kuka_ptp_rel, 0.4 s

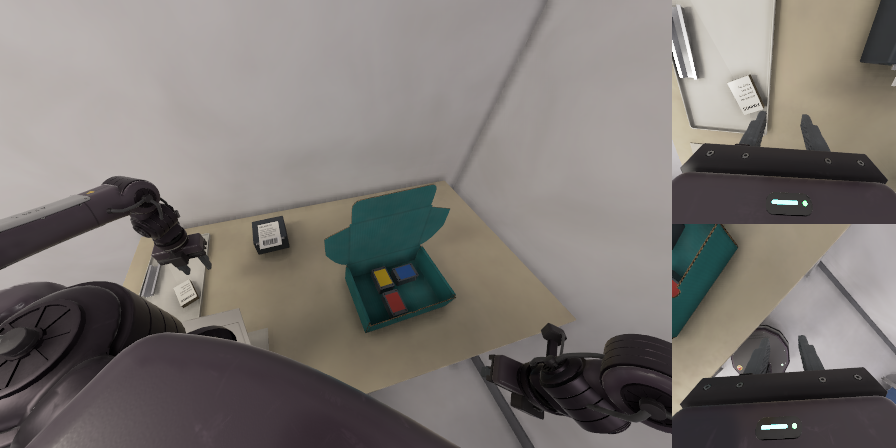R joints 95 72 -119 136 -66 -26 -31, 333 -249 142, 20 0 -98, 0 -100 0, 40. L joints 91 110 -109 103 -72 -4 -55, 253 556 129, 0 -1 -100, 68 -73 0, 49. Torso joints 869. Base. Head 26 49. Camera 123 35 718, 59 29 -75, 43 -90 0

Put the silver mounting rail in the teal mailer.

R: PTP_REL {A1 -0.09, A2 -0.02, A3 -0.06, A4 -0.09, A5 0.14, A6 -0.07, A7 -0.11}
L: PTP_REL {A1 -1.46, A2 -1.87, A3 -0.66, A4 -23.17, A5 2.12, A6 8.01, A7 -20.06}
